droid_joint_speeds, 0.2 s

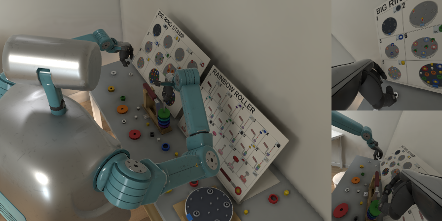R joints 62 10 -47 88 55 -78 20, 521 45 985, -20 24 -95, 76 65 0, 5, tips 18 32 105, 18 61 108, 7 44 68. L joints 66 45 -62 61 56 -44 49, 669 384 876, 13 -28 -95, -91 -42 0, 12, tips 18 -28 107, 17 -66 107, 6 -44 75. Torso joints 310. Base. Camera -254 -628 1975, 53 45 -72, 66 -75 1

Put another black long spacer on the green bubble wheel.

[-0.29, 0.02, -0.10, -0.14, -0.14, 0.34, -0.19, 0.96, 0.000, 0.000, 0.000, 0.000, 0.000, 0.000, 0.000, 0.000, 0.000, 0.00, 0.00, 0.00, 0.00, 0.00, 0.00, 0.00, 0.87, 0.000, 0.000, 0.000, 0.000, 0.000, 0.000, 0.000, 0.000, 0.000, 0.000, 0.000, 0.000, 0.00]
